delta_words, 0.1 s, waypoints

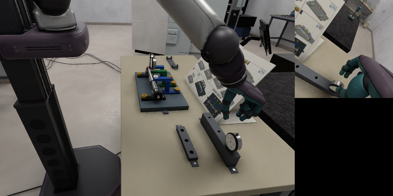R 267 304 387, 0 100 0, 99 0 11, 30, tips 15 24 124, 24 69 126, 6 70 126, -10 40 66, -22 39 60. Base. Camera 1331, 2 55 84, 100 -4 0

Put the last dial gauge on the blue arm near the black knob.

R right 12 down 13 near 21 tipaway 0 open 1t500498500i500500500m500500500r500500500l501499500 B500500499
